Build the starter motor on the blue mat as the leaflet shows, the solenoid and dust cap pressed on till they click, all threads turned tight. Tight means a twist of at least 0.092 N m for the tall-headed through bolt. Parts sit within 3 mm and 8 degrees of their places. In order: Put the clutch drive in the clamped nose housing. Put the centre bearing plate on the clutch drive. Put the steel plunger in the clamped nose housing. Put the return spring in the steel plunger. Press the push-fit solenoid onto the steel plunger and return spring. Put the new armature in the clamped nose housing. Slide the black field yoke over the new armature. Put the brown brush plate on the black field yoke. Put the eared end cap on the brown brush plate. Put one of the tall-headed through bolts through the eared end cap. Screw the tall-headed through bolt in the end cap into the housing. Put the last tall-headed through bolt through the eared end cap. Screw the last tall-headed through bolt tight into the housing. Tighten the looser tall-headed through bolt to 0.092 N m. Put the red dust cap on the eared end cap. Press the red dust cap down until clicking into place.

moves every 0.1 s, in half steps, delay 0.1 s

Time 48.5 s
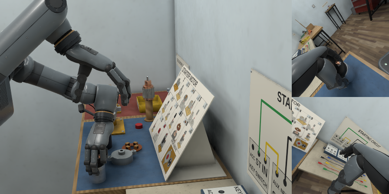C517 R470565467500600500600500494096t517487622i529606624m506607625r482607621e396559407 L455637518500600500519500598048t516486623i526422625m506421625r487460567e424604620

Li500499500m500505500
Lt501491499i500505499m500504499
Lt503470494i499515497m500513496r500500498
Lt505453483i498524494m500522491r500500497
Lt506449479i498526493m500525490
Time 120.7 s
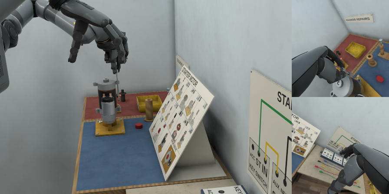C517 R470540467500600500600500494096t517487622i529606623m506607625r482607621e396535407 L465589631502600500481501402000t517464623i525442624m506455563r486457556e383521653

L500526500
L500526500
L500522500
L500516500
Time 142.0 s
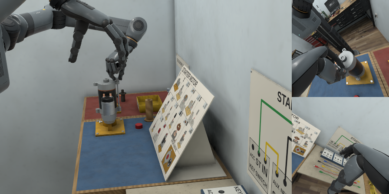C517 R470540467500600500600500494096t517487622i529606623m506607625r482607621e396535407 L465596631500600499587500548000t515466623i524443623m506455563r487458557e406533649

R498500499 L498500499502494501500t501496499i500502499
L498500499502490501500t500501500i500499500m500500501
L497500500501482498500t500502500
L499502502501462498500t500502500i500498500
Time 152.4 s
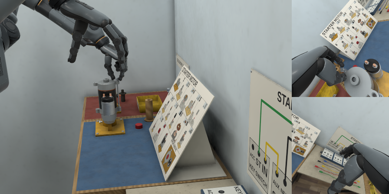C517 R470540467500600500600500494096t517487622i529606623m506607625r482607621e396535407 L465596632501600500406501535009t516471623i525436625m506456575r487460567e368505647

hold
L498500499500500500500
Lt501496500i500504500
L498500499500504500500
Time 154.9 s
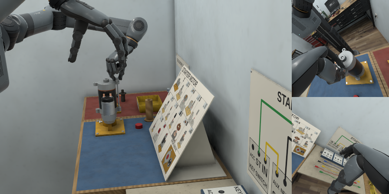C517 R470540467500600500600500494096t517487622i529606623m506607625r482607621e396535407 L465596631500600500587500549000t516465623i524442624m506456564r487458557e407534648

L502500497500492500500t500501500i500499500m500501501r500501501
L502500497501486498500t500501500i500499500
L501502498501472498500t500502499i500498499
L502500501500452500500t500503500i500498500
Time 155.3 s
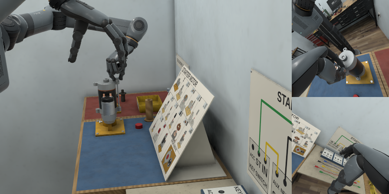C517 R470540467500600500600500494096t517487622i529606623m506607625r482607621e396535407 L466596630500600500583500556002t516466623i525440625m506456565r487459557e405534649

L501500506499430502500i500498500
L500500507498412499500
R499498502 L498500506498402499500
L496498505497398500500
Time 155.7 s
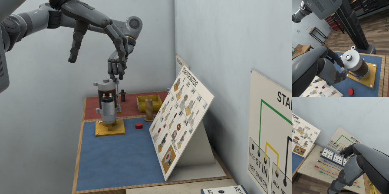C517 R470540467500600500600500494096t517487622i529606623m506607625r482607621e396535407 L466597631500600500531500595005t516469623i525438625m506456565r487459557e394530653

L498498503497398500500
L499500504498398499500t500501500m500500503r500501503
L498500503500398500500t501502500i500499500m500500506r500501505
L498498503500398500500m500500506r500501506e430438483
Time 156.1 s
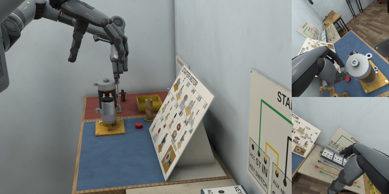C517 R470540467500600500600500494096t517487622i529606623m506607625r482607621e397535408 L466597632500600500465500594006t516469623i525437625m506456566r487459559e378517652

R498500499 L496500502498398499500i500499500m500500505
L496500502497398498500r500500503
L496500502498422499500m500500503r500500502
L500498497500464497500r500500502
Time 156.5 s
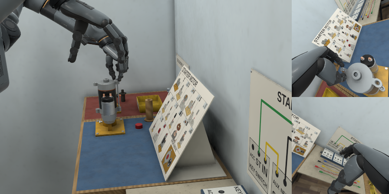C517 R470540467500600500600500494096t517487622i529606623m506607625r482607621e396535407 L465597632500600499410500544008t517471623i525436625m506457572r487460564e368506647

Lm500500502r500500502
L500500500500500500500
L499500502
hold
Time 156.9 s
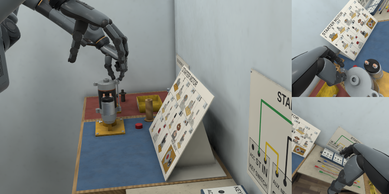C517 R470540467500600500600500494096t517487622i529606623m506607625r482607621e396535407 L465596632500600499406501535008t517471623i525436625m506457574r487460566e368505647

Lt500497500i500504500
L500500500500504500500
L502502501502506501500t500497500i500504500
L502502501502508501500t500497500i500499500
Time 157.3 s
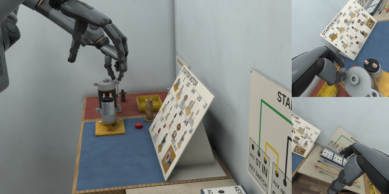C517 R470540467500600500600500494096t517487622i529606623m506607625r482607621e396535407 L465596632500600500407500537004t517468623i525439625m506457575r487460567e368505647

L500500500500520500500i500499500
R500500500 L500498500500538500500t500497501
L501500498500560500500t500497501
L503502500500584500500t500496500
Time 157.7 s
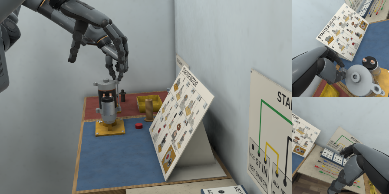C517 R470540467500600500600500494096t517487622i529606623m506607625r482607621e396535407 L465596632500600500422500563001t517465624i525438625m506457575r487460567e371510650

L505502496501600498500
L505502496503606500500t500494498i499507498r500500499
L504500495502604501500t501487496i499513496m500500497r500500497
L502500494502604501500t502482493i499517493
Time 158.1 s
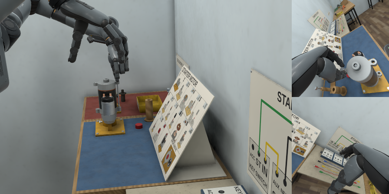C517 R470540467500600500600500494096t517487622i529606623m506607625r482607621e396535407 L466597632501600500479500598000t516464624i525439625m506457574r487460566e385523653

L500500493503606500500i499515494m500500497r500500497
L500500493503604500500t503483494m500500497r500500497
L500498493503604500500m500500497r500500497e574530478
L500500493503606500500m500500497r500500497
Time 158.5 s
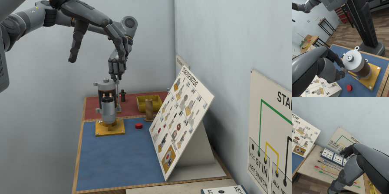C517 R470540467500600500600500494096t517487622i529606623m506607625r482607621e396535407 L466597631501600499563500577000t516463623i525441624m506456570r487460562e401533651

L499498494504582501500m500500497r500500497
L501498496503538502500
L501500496502510501500m500500497r500499498
L500498497
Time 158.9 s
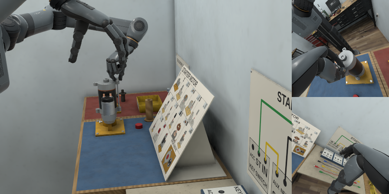C517 R470540467500600500600500494096t517487622i529606623m506607625r482607621e396535407 L466597631499600500587501549000t516463623i525441624m506456567r487460559e407534648

hold
L500498497501498498500t502491498i499507498
L500498497501496498500t501500500i500501500m500500501r500501501
L500498497500492500500t500501500i500499500
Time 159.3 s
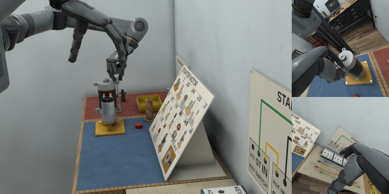C517 R470540467500600500600500494096t517487622i529606623m506607625r482607621e396535407 L466596631500600500587500549000t516463624i525440624m506456565r487459558e407534648

L500498497500488500500t500501500i500499500
L500500500500472500500t500501499i500498499
L502500501500452500500t500502500i500497500
L500500503500430500500t500503500i500497500
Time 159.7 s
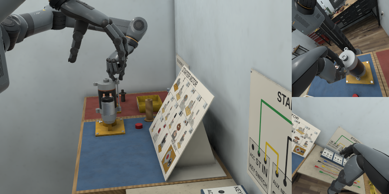C517 R470540467500600500600500494096t517487622i529606623m506607625r482607621e396535407 L466596631500600500578500563002t516466623i525438624m506456566r487460559e404534649

L498500506498412499500
R499498502 L497500508498402499500t501504500m500500504r500500503
L498498506498398499500i500501500m500500506r500500505
L499498504497398500500m500500506r500500505
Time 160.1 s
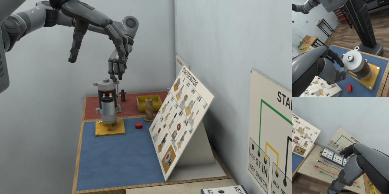C517 R470540467500600500600500494096t517487622i529606623m506607625r482607621e397535408 L466597631500600500522500598007t516469624i525436624m506457568r487460560e390527653

L499498504497398500500m500500504r500500504
R500500497 L499498502498398499500t500501500i500500501m500500503r500500503
L496500502498398499500
R498500499 L496500502498398499500i500499500e440444477
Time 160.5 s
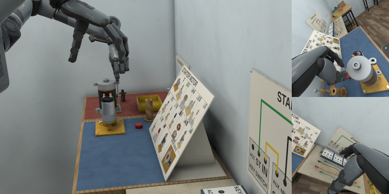C517 R470540467500600500600500494096t517487622i529606623m506607625r482607621e396535407 L466596632500600500447500585008t516471624i525436625m506457574r487460566e375513651

L496500502500398500500
L497498500498422499500
L498500499500462497500r500500501
hold
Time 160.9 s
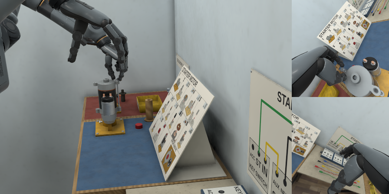C517 R470540467500600500600500494096t517487622i529606623m506607625r482607621e396535407 L465596632500600500407500536009t516471624i525436625m506457574r487460566e368505647

hold
hold
hold
L500500500500504500500t501497500i500502500
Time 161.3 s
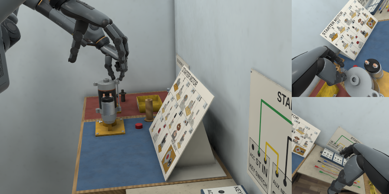C517 R470540467500600500600500494096t517487622i529606623m506607625r482607621e396535407 L465596632501600500406501535009t516471624i525436625m506457574r487460567e368505646

L500500500500506500500t500495500i499504500
L500500500500508500500t500495500
L500500500500512500500t500495500i500504500
L500500500500528500500t500496500i499505500
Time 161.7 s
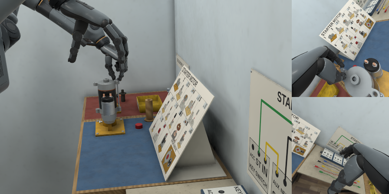C517 R470540467500600500600500494096t517487622i529606623m506607625r482607621e396535407 L465596632501600500408501540003t517467624i525439625m506457574r487460567e368506647

L502500501502546501500t500499500i500501500
L503502500502568501500t501494498i500507497m500500499r500500499
L504502498502586501500t502488495i499513494m500500497r500500497
L502500497500596500500t502484494i499516493
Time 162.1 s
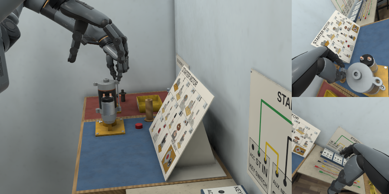C517 R470540467500600500600500494096t517487622i529606623m506607625r482607621e396535407 L465596632500600500433500574000t517465623i525440625m506457574r487460567e375514651

L502500497500596500500m500500497r500500497
L502500497501596498500m500500497r500500497
L501498496503596500500m500500497r500500497
L501500496503594500500m500500497r500500497e576544492
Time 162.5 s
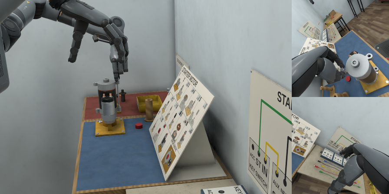C517 R470540467500600500600500494096t517487622i529606623m506607625r482607621e396535407 L466597631501600499500501600000t516464623i525442624m506456570r487460562e389527653

L502500494503594500500m500500497r500500497
L500498493503596500500
L499500494503590500500m500500497r500499497
L501500496502556501500
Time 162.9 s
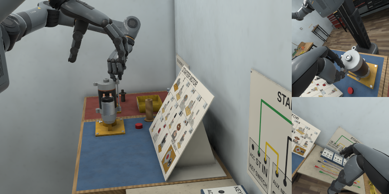C517 R470540467500600500600500494096t517487622i529606623m506607625r482607621e396535407 L466597631501600499566500575000t515464623i525442624m506456567r487460559e403533650

hold
L500498497503502500500m500499498r500499499
hold
hold
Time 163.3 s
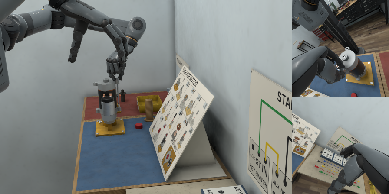C517 R470540467500600500600500494096t517487622i529606623m506607625r482607621e396535407 L466596631500600500577500563000t515464623i525442624m506456564r487459557e405534649

L502498497500498500500t503489496i499511496r500499500
L502498497500496500500t501496499i500504499r500499500
L501498498500490500500t500501500i500499500m500500501r500501500
L501500498500482500500t500501500i500499500r500501500
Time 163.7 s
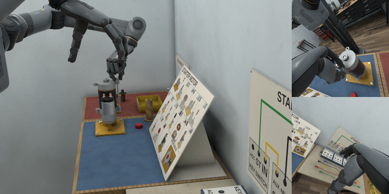C517 R470540467500600500600500494096t517487622i529606623m506607625r482607621e396535407 L466596631500600500575501566000t516465623i525441624m506455563r487458557e404534649

L501500498500462500500t500502500i500498500
L502500501500442500500t500502500i500498500
L499500504500422500500t500502500
L498498506498406499500
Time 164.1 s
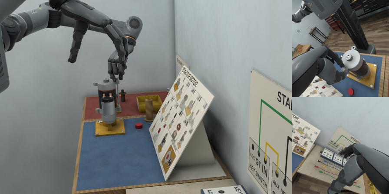C517 R470540467500600500600500494096t517487622i529606623m506607625r482607621e396535407 L466597631500600500542500591004t515467623i525438624m506455564r487459557e397531652

R499500502 L497498508498400499500t500503500m500501502r500500502
R499500502 L498498506498400499500
L498498503498400499500t501502500i500499500m500501505r500501505
L498498503498406499500t501502500m500500506r500501506
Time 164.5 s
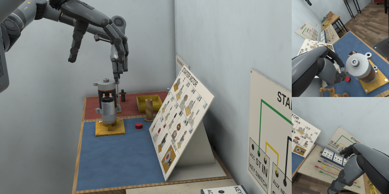C517 R470540467500600500600500494096t517487622i529606623m506607625r482607621e397535408 L466596632500600500468500595006t515470623i525438624m506457567r487459559e381519653

R500500497 L499500502498442499500i500499500m500500506r500501506
L500502500498480499500i500499500m500500505r500500504
L502502501
L502502501500500500500m500500502r500500502
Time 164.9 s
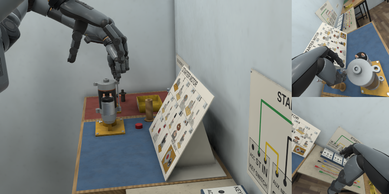C517 R470540467500600500600500494096t517487622i529606623m506607625r482607621e396535407 L466596632500600500445500583008t516471623i525436624m506457573r487460565e376514652

L500500500
hold
hold
hold
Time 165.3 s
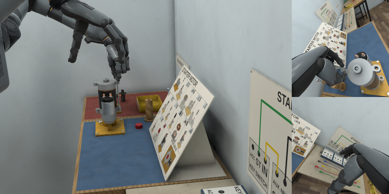C517 R470540467500600500600500494096t517487622i529606623m506607625r482607621e396535407 L466596632500600500445500583008t516471623i525436624m506457574r487460567e376514651

hold
hold
L501500498
hold
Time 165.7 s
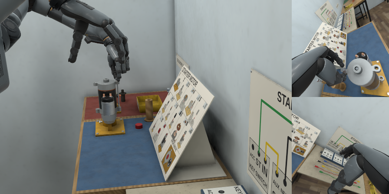C517 R470540467500600500600500494096t517487622i529606623m506607625r482607621e396535407 L466596632500600500445500583008t516471623i525436624m506457574r487460567e376514652

L500500500
hold
L500500500500502500500t501497501i500503501
L500500500500504500500
L500500500500506500500t501496500i500504500
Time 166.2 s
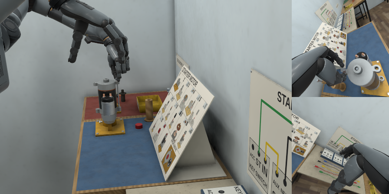C517 R470540467500600500600500494096t517487622i529606623m506607625r482607621e396535407 L466596632500600500446500584007t517470623i525437625m506457574r487460567e376515652

L500500500500508500500t500495500i499506500
L500500500500518500500t500495500i500507500
L500500500500536500500t500499500i500502499
L501500498502560501500t501493497i500508496m500500499r500500499
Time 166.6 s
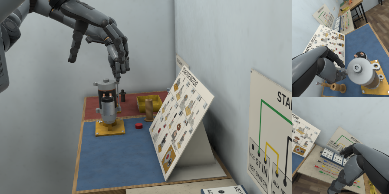C517 R470540467500600500600500494096t517487622i529606623m506607625r482607621e396535407 L466596631500600500456500590002t517467624i525440626m506457574r487460567e379518652

L502502497503584500500t502487495i499514493m500500497r500500497
L502500497501598498500t502485495i499515494
L501500496502602501500t502485495i499515494m500500497r500500497e579552491
L501500496503602500500m500500497r500500497
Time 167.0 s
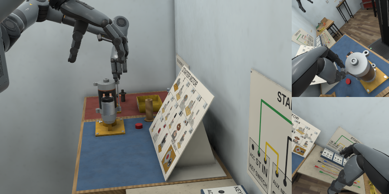C517 R470540467500600500600500494096t517487622i529606623m506607625r482607621e396535407 L466597631501600499519500598000t517465623i524442624m506457572r487460564e393529653

L501500496503604500500m500500497r500500497
L501500496502578501500m500500497r500500497
L502500497502538501500
Lm500500497r500499497
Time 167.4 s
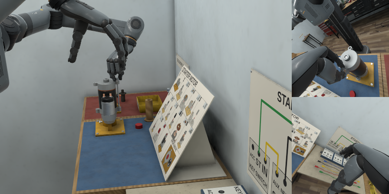C517 R470540467500600500600500494096t517487622i529606623m506607625r482607621e396535407 L466596631500600499574501568000t517465623i524442624m506457568r487460560e404534650

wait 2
Lt501493498i499508497
Lt501500500i500501500m500500501r500501501
Lt500501500i500499500
Lt500502500i500499500
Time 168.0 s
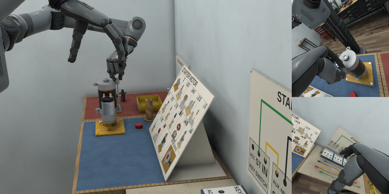C517 R470540467500600500600500494096t517487622i529606623m506607625r482607621e396535407 L466596631500600500575500566001t517466623i525440625m506457566r487460559e404534649

L501500498t500502500i500498500
Lt500503500i500498500
Lt500503500i500497500
Li500497499
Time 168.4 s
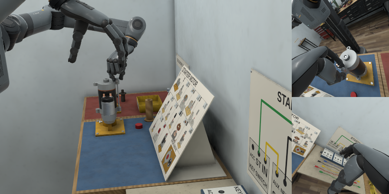C517 R470540467500600500600500494096t517487622i529606623m506607625r482607621e396535407 L466596630500600500575500566006t517469623i525437625m506457567r487460559e404534649

L499500502
Lt500501500i500499500m500500503r500500503
Lt500502500m500500506r500500505
Li500499501m500500506r500500505
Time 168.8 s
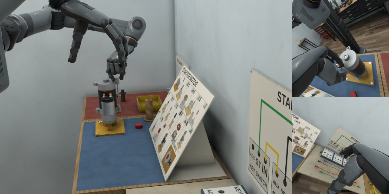C517 R470540467500600500600500494096t517487622i529606623m506607625r482607621e396535407 L466596631500600500575500566007t517470623i525436625m506457569r487460562e404534649

L500496500m500500505r500500504
L500492500r500500503
L499484502500476500500t500501501
L499472502500432500500
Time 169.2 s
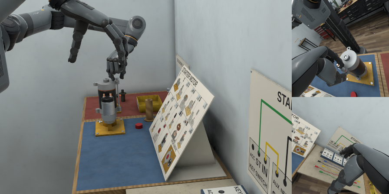C517 R470540467500600500600500494096t517487622i529606623m506607625r482607621e396535407 L466595631500600500570500572009t517472623i525435625m506457574r487460566e403533650

R499498502 L499468504497404500500
L497472508497394500500
L497476508497394500500
R498500499 L498476503497394500500m500499501
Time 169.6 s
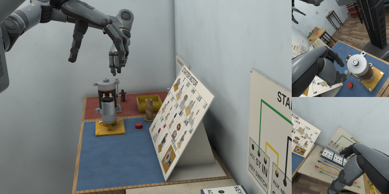C517 R470540467500600500600500494096t517487622i529606623m506607625r482607621e397535408 L466589632500600500501500600010t516472624i525435625m506457574r487460566e386523653

L499482502498416499500
L500492500498460499500
hold
hold
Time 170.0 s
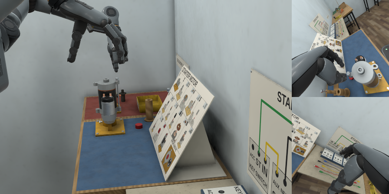C517 R470540467500600500600500494096t517487622i529606623m506607625r482607621e396535407 L465586631500600500464500593011t516473624i525435625m506456575r487460566e378515652

L502502501500500500500
hold
hold
L498498499
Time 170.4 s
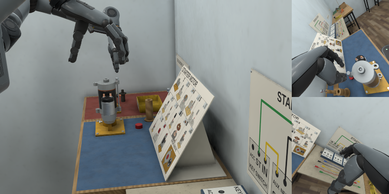C517 R470540467500600500600500494096t517487622i529606623m506607625r482607621e396535407 L466586632500600500464500593011t516473624i525435625m506456575r487460566e378515652

L502498501t500501500i500499500
L516496505500496500500
L532494507500490500500
L553508509500482500500
